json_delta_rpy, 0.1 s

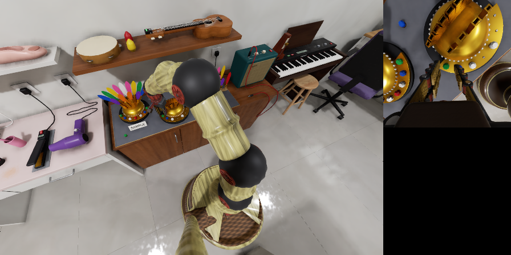R 631 207 92, 20 -4 -98, -63 -77 -9, 34. Base. Camera 40 173 809, 49 -15 -86, -29 -96 0

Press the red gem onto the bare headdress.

{"arm": {"position": {"x": 20.0, "y": 10.0, "z": 0.9}, "rotation": {"roll": -0.5, "pitch": -0.4, "yaw": 0.9}}}
